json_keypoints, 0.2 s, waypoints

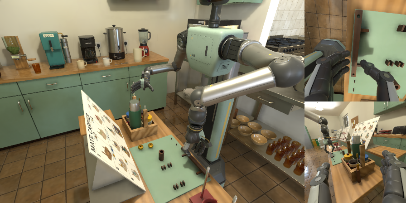R 449 -198 188, 50 87 -3, 87 -50 -1, 126, tips 0 -75 145, 23 74 147, 0 74 147, -23 74 147. L 415 361 68, -3 0 -100, 100 2 -3, 25, tips 0 21 144, 23 -21 146, 0 -21 146, -23 -21 146. Base. Camera 851 810 682, -38 -79 -48, -90 43 0
{"right": {"points": [388.5, -301.4, 191.9, 385.3, -161.0, 188.6, 511.8, -234.0, 187.7], "thumb": [0.0, -75.3, 145.1], "index": [23.0, 73.6, 146.7], "middle": [0.0, 73.6, 146.7], "ring": [-23.0, 73.6, 146.7]}, "left": {"points": [418.3, 362.0, 188.3, 436.8, 362.0, 67.7, 392.2, 360.9, 69.1], "thumb": [0.0, 21.0, 143.8], "index": [23.0, -21.5, 146.3], "middle": [0.0, -21.4, 146.1], "ring": [-23.0, -21.4, 146.2]}, "base": [0.0, 0.0, 0.000]}

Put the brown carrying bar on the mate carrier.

{"right": {"points": [388.4, -301.2, 191.9, 385.1, -160.8, 188.7, 511.6, -233.9, 187.7]}, "left": {"points": [417.7, 362.5, 183.0, 437.2, 363.1, 62.3, 390.2, 362.3, 63.9], "thumb": [0.0, 22.7, 144.4], "index": [23.0, -22.3, 146.5], "middle": [0.0, -22.1, 146.2], "ring": [-23.0, -22.2, 146.5]}, "base": [0.1, 0.0, 0.000]}
